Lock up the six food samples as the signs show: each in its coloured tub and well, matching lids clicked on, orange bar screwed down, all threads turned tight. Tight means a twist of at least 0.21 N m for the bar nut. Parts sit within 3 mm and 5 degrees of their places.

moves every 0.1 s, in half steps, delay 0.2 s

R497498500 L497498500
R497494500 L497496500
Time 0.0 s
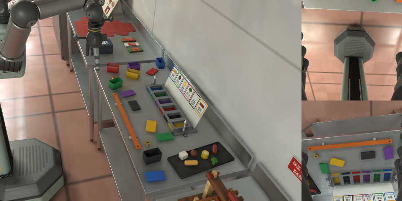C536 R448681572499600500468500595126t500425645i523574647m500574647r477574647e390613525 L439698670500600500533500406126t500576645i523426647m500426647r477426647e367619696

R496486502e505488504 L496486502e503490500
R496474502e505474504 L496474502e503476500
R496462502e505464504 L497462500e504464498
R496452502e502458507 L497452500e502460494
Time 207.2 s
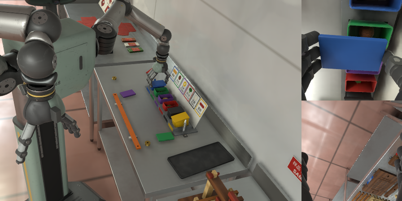C536 R448640387500600501563500578126t500425645i523574647m500574647r477574647e378573412 L536746645500600500594500535086t500552645i523449646m500449646r477449646e474635638

L499520567
L497522541
L497510516
hold
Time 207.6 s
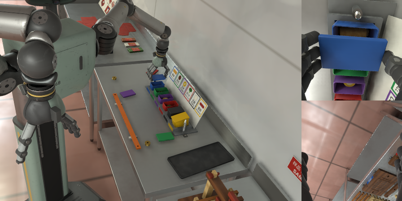C536 R448640387500600501563500578126t500425645i523574647m500574647r477574647e377573412 L536750661500600500594500535086t500552645i523449646m500449646r477449646e478636637

hold
hold
hold
hold
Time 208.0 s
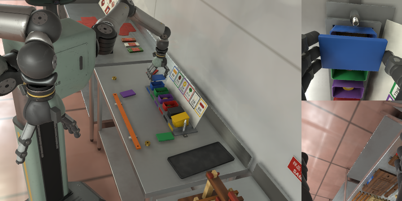C536 R448640387500600501563500578126t500425645i523574647m500574647r477574647e377573412 L536750661500600500594500535086t500552645i523449646m500449646r477449646e479636637

L498498499
hold
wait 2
L500524497500498500500t500480499i500510500m500510500r500510500
L502548494500496500500t500470497i500516500m500516500r500515500e516530500
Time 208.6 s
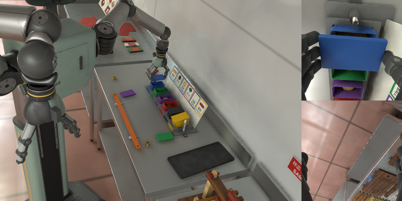C536 R448640387500600501563500578126t500425645i523574647m500574647r477574647e377573412 L536750661500600501594500535086t500552645i523449646m500449646r477449646e479636637

L501548496500496500500t500468496i500517500r500516500
L500536500t500467496i500519500m500518500r500518500
L497524500
L496520499
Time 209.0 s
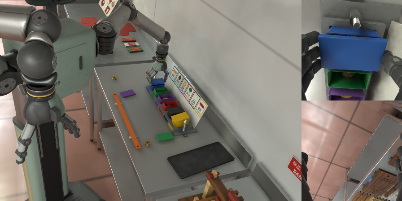C536 R448640387500600501563500578126t500425645i523574647m500574647r477574647e377573412 L537759660500600500593500538084t500551645i523450646m500450646r477450646e482641637

L496528502
L496534502
L497534500
hold
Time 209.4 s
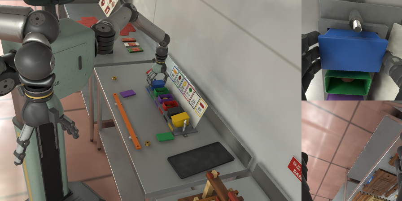C536 R447641386500600501563499578126t500425645i523574647m500574647r477574647e377573412 L537761660500600501593500538083t500552645i523451646m500450646r477451646e484643636

hold
hold
L496504502t500471496i500516499
L496498502t500478499i500511500m500511500r500511500
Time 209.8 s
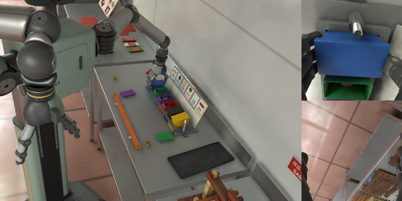C536 R448640387500600501563500578126t500425645i523574647m500574647r477574647e377573412 L537763660499600500593500538080t500550645i523452646m500451646r477451647e485643636

L496498502t500492500i500504500m500504500r500504500
Lt500501500i500500501m500500499r500499500
Li500500501m500499500
L496498499t500501500i500499500
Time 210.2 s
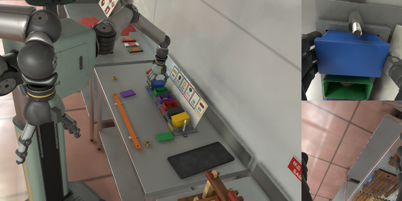C536 R448640387500600500563500578126t500425645i523574647m500574647r477574647e377573412 L537763660499600500593501538082t500550645i523451646m500450646r477450646e484643636

Lr500499500
L497498500t500502500i500497499m500498500r500497500
Lt500506500i500494500m500494500r500493500
Lt500511500i500491500m500491500r500491500
Lt500508500i500493500m500493500r500494500
